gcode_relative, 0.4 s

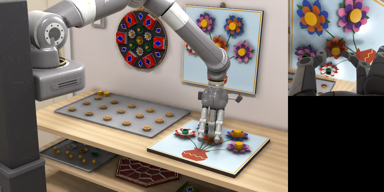R 619 -276 865, -2 -1 -100, -89 -46 2, 34, tips 0 -30 176, 30 125 157, 0 27 178, -30 125 157. Base. Camera -680 -1134 1527, 69 65 -32, 69 -72 1

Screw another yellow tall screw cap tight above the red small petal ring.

G91 G1 X-0.2 Y0.4 Z-9.2 A0.0 B0.0 C0.0 S33.5
